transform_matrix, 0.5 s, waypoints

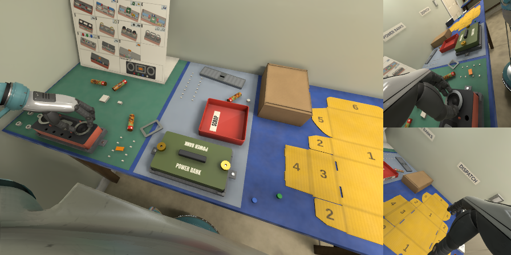R 314 -453 312, 0 0 -100, 100 0 0, 96, tips 15 -12 123, 21 106 124, 4 106 125. L 309 426 69, 0 -2 -100, -72 69 -1, 33, tips 16 -22 124, 24 -69 125, 6 -72 125. Base. Head 18 57. Camera 157 21 470, 52 17 -84, 31 -95 0
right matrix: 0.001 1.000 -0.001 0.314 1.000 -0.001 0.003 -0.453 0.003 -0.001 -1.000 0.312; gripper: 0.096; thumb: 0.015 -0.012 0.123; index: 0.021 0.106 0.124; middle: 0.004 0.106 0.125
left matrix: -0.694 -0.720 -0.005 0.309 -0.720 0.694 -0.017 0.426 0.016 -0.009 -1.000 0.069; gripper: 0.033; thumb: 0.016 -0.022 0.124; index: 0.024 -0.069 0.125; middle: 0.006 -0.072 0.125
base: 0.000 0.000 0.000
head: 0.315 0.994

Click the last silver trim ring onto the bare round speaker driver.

right matrix: 0.001 1.000 -0.001 0.315 1.000 -0.001 -0.001 -0.454 -0.001 -0.001 -1.000 0.313
left matrix: -0.694 -0.720 -0.014 0.309 -0.720 0.694 -0.021 0.426 0.025 -0.005 -1.000 0.057; gripper: 0.019; thumb: 0.017 -0.039 0.120; index: 0.023 -0.063 0.123; middle: 0.006 -0.063 0.122
